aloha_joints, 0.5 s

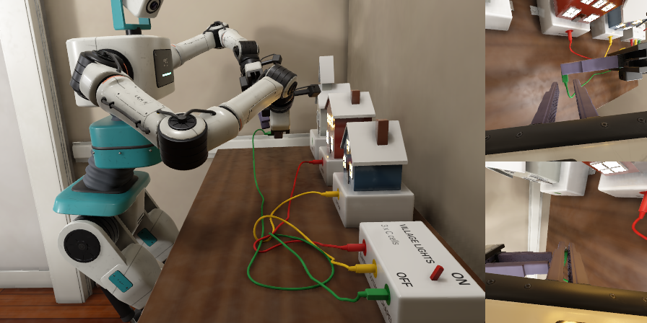R joints 61 41 -58 104 -78 64 52, 454 -4 113, 0 78 -62, 0 -62 -78, 8. L joints 116 47 -113 123 -75 38 -106, 418 25 141, 19 -61 -77, 0 -78 62, 31. Torso joints 283. Base. Camera 416 -1112 352, -6 96 -28, 100 5 -5
[2.026, 0.816, -1.972, 2.147, -1.313, 0.667, -1.846, 0.24, 1.062, 0.709, -1.007, 1.813, -1.367, 1.123, 0.901, 0.06, 0.283, 0.000, 0.000, 0.000]

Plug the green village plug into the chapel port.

[2.015, 0.799, -1.979, 2.141, -1.333, 0.652, -1.832, 0.24, 1.062, 0.712, -1.006, 1.817, -1.368, 1.122, 0.902, 0.00, 0.283, 0.000, 0.000, 0.001]
